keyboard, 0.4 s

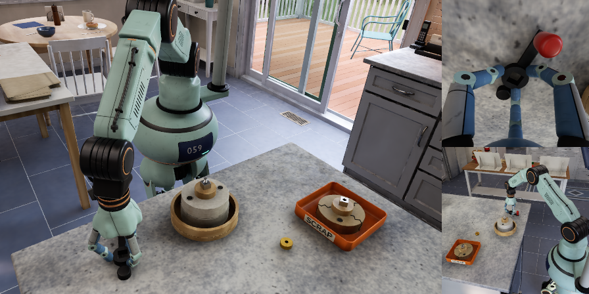R -185 600 500, 0 100 1, 96 0 28, 38, tips 0 -28 146, 23 14 146, -23 13 146. Base. Camera 617, 3 53 84, 100 -5 0

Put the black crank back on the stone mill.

> r36 x15
